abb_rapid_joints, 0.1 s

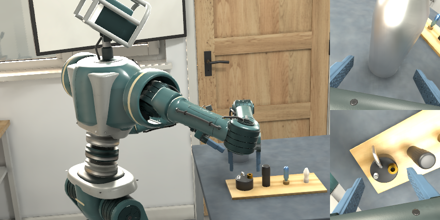R joints 39 76 -51 127 -106 88 6, 335 -320 84, 0 -1 -100, 67 -75 1, 78. L joints 28 17 -48 97 -131 44 -19, 485 -72 59, 40 -77 -49, -89 -46 0, 109. Torso joints 459. Base. Camera -828 -1469 822, 56 77 -30, 79 -61 -6
T_ROB_R: MoveAbsJ [38.8,75.6,-51.2,126.9,-106.4,87.9,5.7], vmax, fine, tool0;
T_ROB_R: g_MoveTo 78.1;
T_ROB_L: MoveAbsJ [27.5,17.1,-47.9,96.7,-130.7,44.1,-19.3], vmax, fine, tool0;
T_ROB_L: g_MoveTo 109.4;
Set_torso [459.1];
Set_base [0.0,0.0,0.0];

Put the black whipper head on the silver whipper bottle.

T_ROB_R: MoveAbsJ [36.1,74.7,-53.0,125.5,-109.9,84.7,5.7], vmax, fine, tool0;
T_ROB_L: MoveAbsJ [29.2,12.8,-49.4,89.7,-130.9,41.6,-21.4], vmax, fine, tool0;
T_ROB_L: g_MoveTo 104.4;
Set_base [-0.1,0.2,0.0];
